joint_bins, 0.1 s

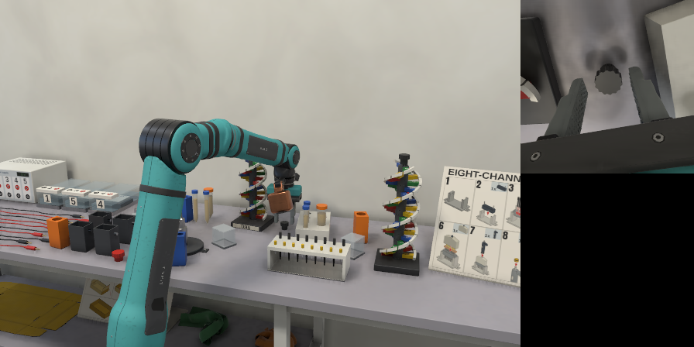R joints -4 13 94 0 72 164, 782 47 35, 0 0 -100, 34 -94 0, 45. Base. Camera -493 -777 590, 78 57 -25, 58 -81 -1

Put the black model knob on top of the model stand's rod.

128 128 129 128 127 128 103 128 128 128
